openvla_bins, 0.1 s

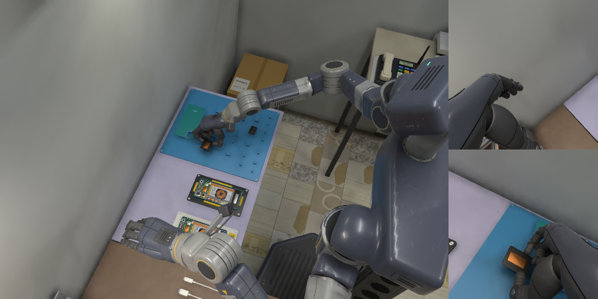R -59 -19 1427, -13 74 66, -95 -29 14, 18, tips 17 24 106, 17 69 108, 7 44 71, -10 41 63, -22 39 57. L -153 206 900, -26 42 87, 84 55 -1, 96, tips 15 12 123, 21 -106 124, 4 -106 125, -12 -107 122, -28 -104 102. Base. Camera 2029, 4 -55 -84

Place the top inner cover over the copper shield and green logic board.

128 128 128 128 128 128 43 128 128 128 128 128 128 128 128 128 128 128 128 128 128 128 128 128 128 128 128 128 255 128 128 128 128 128 128 128 128 128 128 128 128 128 128 128 128 128 128
